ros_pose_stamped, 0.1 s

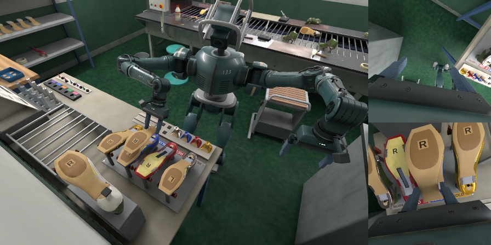R 503 -188 996, 44 -9 -89, -19 -98 0, 52. L 535 393 1127, 0 0 -100, 0 -100 0, 110. Base. Camera 970 127 1620, -65 -22 -72, -35 94 3
right_pose: {position: {x: 0.5026, y: -0.1877, z: 0.9964}, orientation: {x: 0.968, y: -0.093, z: 0.231, w: 0.024}}
right_gripper: {position: 0.0517}
left_pose: {position: {x: 0.5346, y: 0.3928, z: 1.1266}, orientation: {x: -1.000, y: 0.000, z: 0.000, w: 0.000}}
left_gripper: {position: 0.1100}
base: {forward: 0.0000, left: 0.0000, turn_left: 0.000}

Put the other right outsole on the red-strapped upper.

right_pose: {position: {x: 0.5319, y: -0.1461, z: 1.0021}, orientation: {x: 0.964, y: -0.093, z: 0.249, w: 0.026}}
right_gripper: {position: 0.0405}
left_pose: {position: {x: 0.5345, y: 0.3928, z: 1.1266}, orientation: {x: -1.000, y: 0.000, z: 0.000, w: -0.001}}
base: {forward: -0.0002, left: -0.0001, turn_left: 0.000}
